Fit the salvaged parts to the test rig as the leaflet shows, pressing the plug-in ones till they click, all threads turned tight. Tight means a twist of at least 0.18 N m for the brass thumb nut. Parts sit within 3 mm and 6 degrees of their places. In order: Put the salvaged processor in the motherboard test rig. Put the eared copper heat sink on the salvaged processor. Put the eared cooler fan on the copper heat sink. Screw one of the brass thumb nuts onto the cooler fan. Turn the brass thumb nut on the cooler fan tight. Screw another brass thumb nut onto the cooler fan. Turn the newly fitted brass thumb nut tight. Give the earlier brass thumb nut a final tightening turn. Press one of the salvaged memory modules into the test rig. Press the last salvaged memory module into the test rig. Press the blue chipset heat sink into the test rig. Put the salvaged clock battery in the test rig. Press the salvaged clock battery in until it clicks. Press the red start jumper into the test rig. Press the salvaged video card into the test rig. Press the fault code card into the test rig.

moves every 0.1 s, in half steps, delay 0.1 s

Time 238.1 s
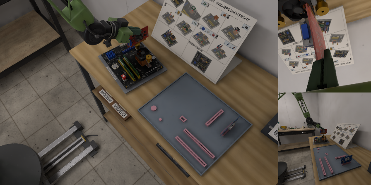C557 R485673442571553546446499584001e397534394

R465554539
R484566521
R495566508502500499500
R500548500
R499530498
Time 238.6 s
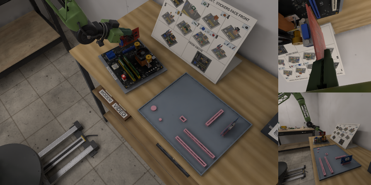C557 R478688450572553546446500584001e400546403

R499512498
hold
hold
hold
R498502501
R498506501
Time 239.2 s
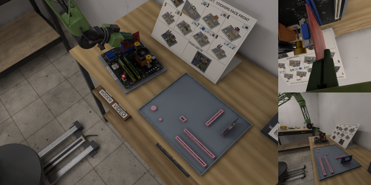C557 R478691450572553546446500584001e401547403

R498510501
R500510500
R500510500
R500510500
R500512500
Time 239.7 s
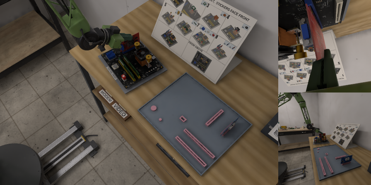C557 R478693450572553546446500584001e402550404

R500512500
R500512500
R500514500
hold
hold
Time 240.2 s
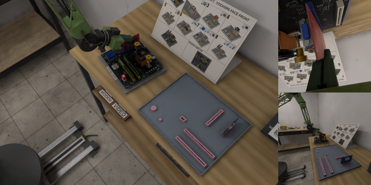C557 R478694450572553546446500584002e403551404

R500508500
R500502500
R500498500
R499494498
hold
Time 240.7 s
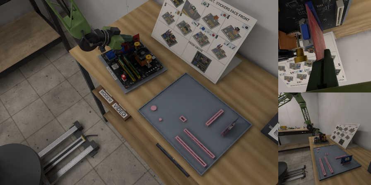C557 R478694450572553546446500584002e402551404

hold
R500498500
hold
hold
hold
R500500500
hold
hold
hold
R500500500500500500518
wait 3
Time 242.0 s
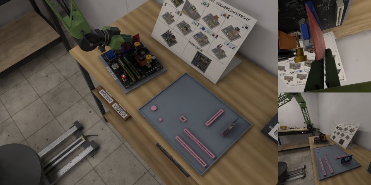C557 R478694450572553546446500584019e402551404

hold
hold
R500486500
R502472496
R511462484
R527460470498500501500
